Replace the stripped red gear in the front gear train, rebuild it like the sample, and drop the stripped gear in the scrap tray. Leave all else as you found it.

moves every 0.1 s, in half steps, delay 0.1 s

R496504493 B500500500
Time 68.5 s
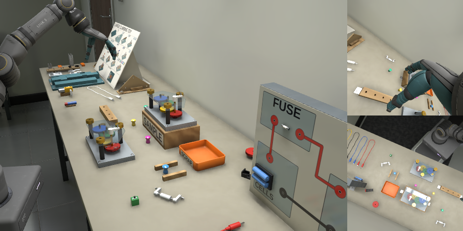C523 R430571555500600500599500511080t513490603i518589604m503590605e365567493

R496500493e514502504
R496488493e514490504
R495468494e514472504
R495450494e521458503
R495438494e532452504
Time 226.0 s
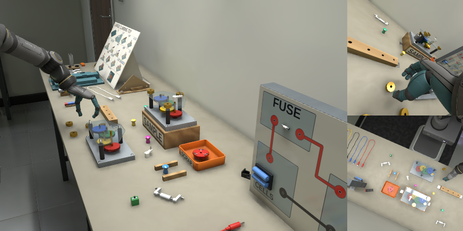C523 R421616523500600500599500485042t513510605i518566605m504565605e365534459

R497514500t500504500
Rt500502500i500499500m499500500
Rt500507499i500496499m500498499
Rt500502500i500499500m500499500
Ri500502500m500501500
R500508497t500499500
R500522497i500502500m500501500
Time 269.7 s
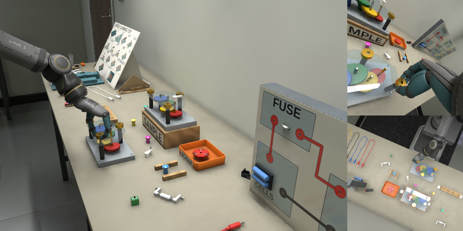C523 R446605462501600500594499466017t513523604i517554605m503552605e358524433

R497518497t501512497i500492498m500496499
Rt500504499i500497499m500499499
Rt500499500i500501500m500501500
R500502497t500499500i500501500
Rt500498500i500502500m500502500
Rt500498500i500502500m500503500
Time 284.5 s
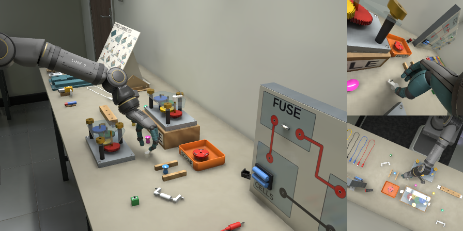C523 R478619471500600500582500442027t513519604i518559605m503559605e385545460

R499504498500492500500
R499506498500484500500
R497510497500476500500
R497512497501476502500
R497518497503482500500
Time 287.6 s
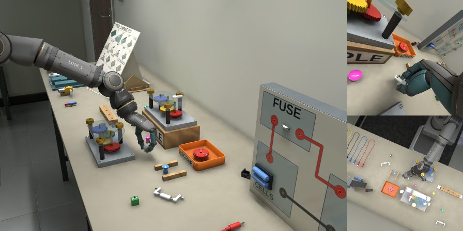C523 R477619471500600501587500452008t513527604i518548606m503548605e384543458

R443420502500540500500t501508498
R435440504498542501500t501509497i500493497
R430456502498544501500t501510497m500497499
R429470503498544501500
R429480503500544500500
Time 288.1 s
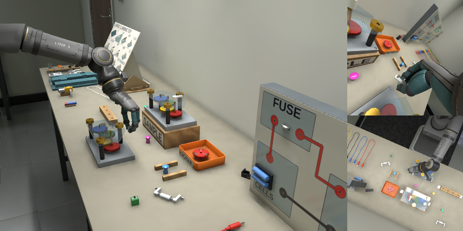C523 R465604472500600500570500429007t513527604i518547605m503548605e376537458

R432490504500542500500
R439500503500540500500
R453508504498534501500
R469512501498528501500
R484510500
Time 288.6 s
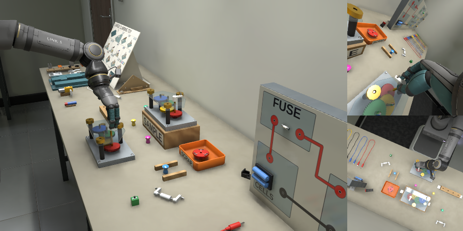C523 R452603473500600500547500412007t512527604i518547605m503548605e370536459

R493508498500508500500
R497504497
hold
hold
R500504497
R500506497
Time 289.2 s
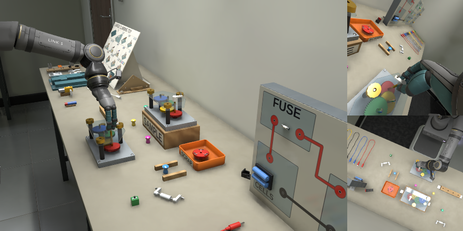C523 R451604473500600500542500409007t512527604i518547605m503548605e370537460

R502512499
R500514497
R499518498
R499516498
R499512498
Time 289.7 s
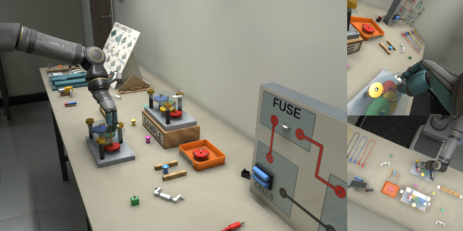C523 R451606473500600500542500409007t512527604i518547605m503548605e371537461

hold
hold
hold
Rt501505499i499497499m500498499
Rt501500500i500500501m500499500
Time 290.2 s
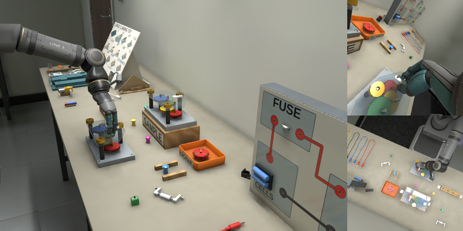C523 R451607473500600500542500409007t512527604i518547605m503548605e371538461

Rt500499500i500501500m500501500
Rt500498500i500501500m500502500
Rt500498500i500502499m500503500
Rt500498500i500503500m500504500
Rt500493500i500510500m500509500
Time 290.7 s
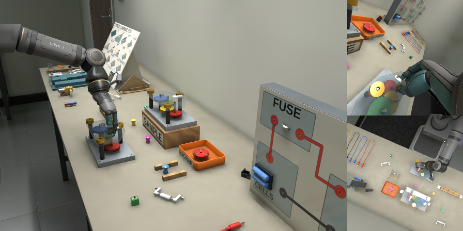C523 R452607473500600500542500409013t513524605i518550605m503551605e371538461

Rt500495500
Rt500497500
Rm501503500
Rm501501500
hold
R497496497
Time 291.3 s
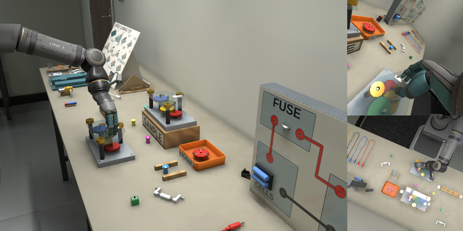C523 R452607473500600500542500409026t513520605i518559606m504559605e371538461

R497488497
R496478498
R496472498
R490476506
R479486518
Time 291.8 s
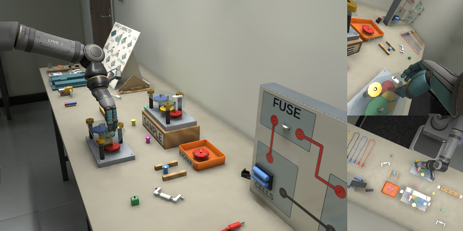C523 R451603474500600500542500409026t513520605i518559606m504559605e370537460

R474500525
R482512519
R491520508
R497524500
R499526498
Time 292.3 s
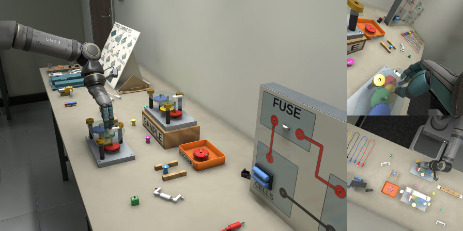C523 R448604477501600500542499409026t513520605i518558605m504559605e369536461

R499532498
R499534498i499501500
R497532497i499502501
R497532500
R495530504
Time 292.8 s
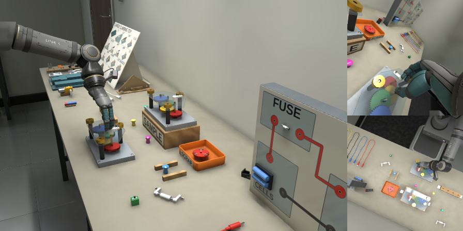C523 R448604477503600499542498409025t513520605i518556603m504559605e369537462

R492530507i500505503
hold
Ri500505503
hold
Ri499504503
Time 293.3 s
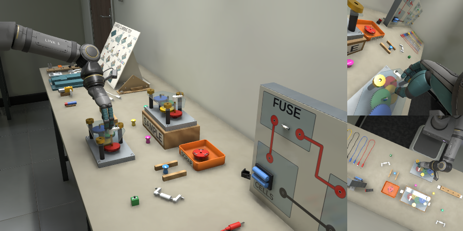C523 R448604477503600499542497409026t513520605i518558604m504559605e369537462

hold
R497526500
R497516497
R499506496
R499496496i500504501
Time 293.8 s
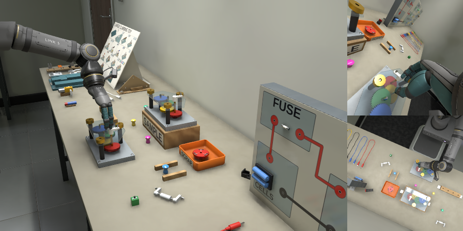C523 R448604478503600498542498409026t513520605i517559606m504559605e369537462

R505492488
R516494473i500503500
R522504468t500502500i500498499m500498500
R517518474i500496499
R509526487i500495499
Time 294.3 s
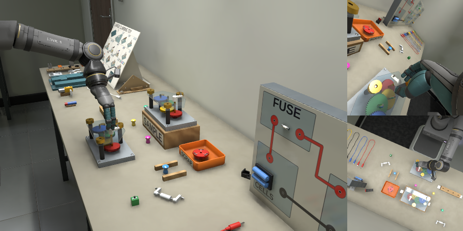C523 R450603474500600500542500409026t513521605i517561607m504558605e370536460

R502526493
R500520497
hold
R499506498
hold
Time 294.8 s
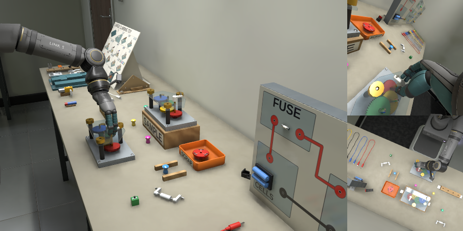C523 R451607473500600500542500409022t513522605i517557606m504557605e371537461

Rt500505500i500493499m500496500
hold
Ri500493500m500495500
Rt500505500i500495500m500495500
Rt500500499i500495500m500495500
Ri500499499m500495500
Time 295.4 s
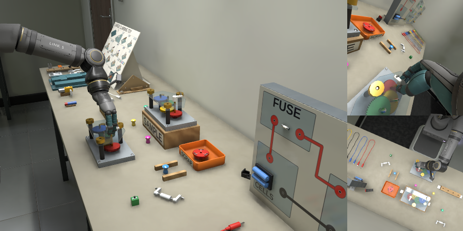C523 R451607473500600500542500409012t513526605i517550606m504552605e371537461

Rt500500499m500495500
Rm500495500
Ri500499500m499500500
Rt500504499i500496499m500500499
R499500498
R499498498m500499499
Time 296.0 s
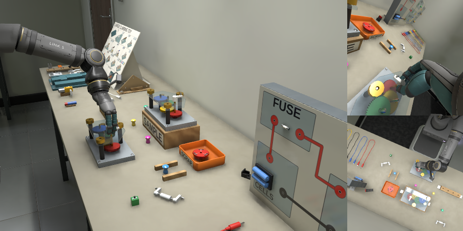C523 R451607473500600500542500409010t513525604i518549605m503547605e371537461

R499496498
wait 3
Rt500502500i500497500
Rt500501500i500499500m500499500
Rt500499500i500501500m500501500
Rt500498500m500502500
Rt500498500i500502500m500503500
Rt500497500i500503500m500503500
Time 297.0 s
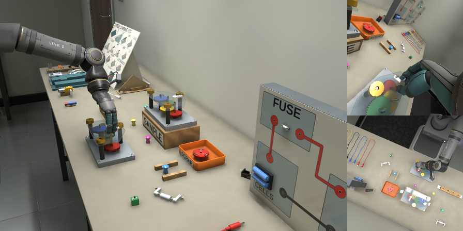C523 R451607473500600500542500409012t513524604i518550606m503549605e371537461

Rt500494500i500507500m500507500
Ri500507500m500509500
Rt500498500i500506500
hold
R499498496
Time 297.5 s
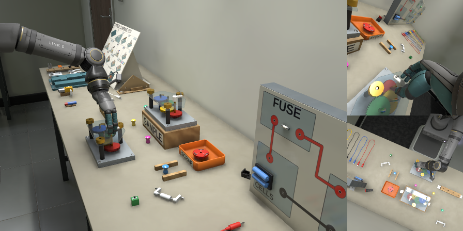C523 R451607473500600500542500409026t512519604i518558606m503558605e371537461

R499482496
R499462496t500498500i500502500m500502500
R496436498500496500500t500492500i500508500m501508500
R492420499500488500500t500491500i500509500m501509500
R481414503500476500500
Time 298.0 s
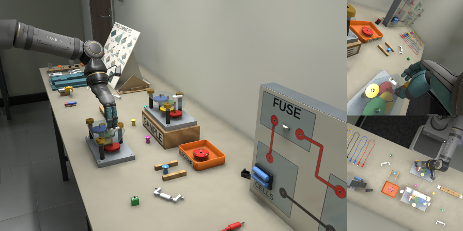C523 R451599473500600500543500410034t512516604i518563606m503563605e370536459

R471418504500466500500m500503500
R461434504501460502500
R457450505501458502500
R456468507500456500500
R456480507500458500500
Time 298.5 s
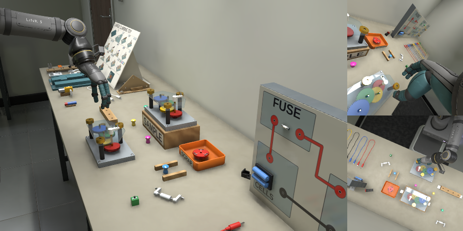C523 R445584475500600500565500424044t512511604i518568606m504568605e362528449

R461492504500460500500
R471500504500466500500
R483504502500478500500
hold
hold
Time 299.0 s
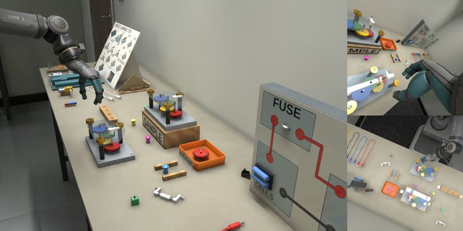C523 R438583476500600500581500442044t512511604i518568606m504568605e357524437

hold
hold
hold
hold
hold
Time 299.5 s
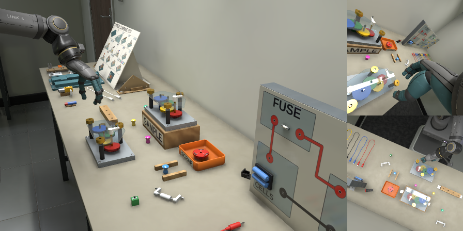C523 R438583476500600500582500442044t512511604i518568606m504568605e357524437

hold
hold
hold
hold
hold
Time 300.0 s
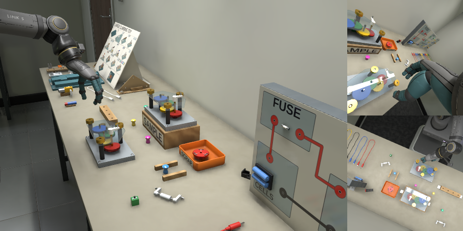C523 R438583476500600500582500442044t512511604i518568606m504568605e357524437

done
